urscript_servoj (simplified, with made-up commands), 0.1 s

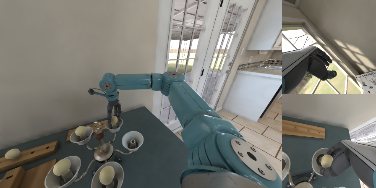R joints 121 56 -105 97 89 -94 108, 529 -323 191, -15 39 -91, 33 -84 -42, 52, tips 15 13 124, 22 80 126, 4 80 125. L joints 154 43 -62 39 70 -87 -7, 534 473 700, 57 0 -82, -82 0 -57, 30, tips 16 -24 124, 21 -69 125, 4 -69 125. Torso joints 214. Base. Head -54 25. Camera 161 -75 541, 53 -74 -42, -81 -58 0
right: servoj([2.1121, 0.9741, -1.8241, 1.6938, 1.5583, -1.6375, 1.8909])
right: rq_move(116)
right: set_thumb([0.015, 0.013, 0.124])
right: set_index([0.022, 0.080, 0.126])
right: set_middle([0.004, 0.080, 0.125])
left: servoj([2.6885, 0.7503, -1.0779, 0.6881, 1.2178, -1.5270, -0.1143])
left: rq_move(176)
left: set_thumb([0.016, -0.024, 0.124])
left: set_index([0.021, -0.069, 0.125])
left: set_middle([0.004, -0.069, 0.125])
set_torso([0.214])
set_base([0.000, 0.000, 0.0000])
set_head([-0.9508, 0.4360])

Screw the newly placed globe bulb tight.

right: servoj([2.0829, 0.9964, -1.7823, 1.6922, 1.5291, -1.5623, 1.4187])
right: rq_move(115)
right: set_thumb([0.015, 0.012, 0.124])
left: servoj([2.6898, 0.7498, -1.0776, 0.6860, 1.2181, -1.5275, -0.1159])
left: set_thumb([0.016, -0.025, 0.124])
set_base([0.000, 0.000, 0.0002])
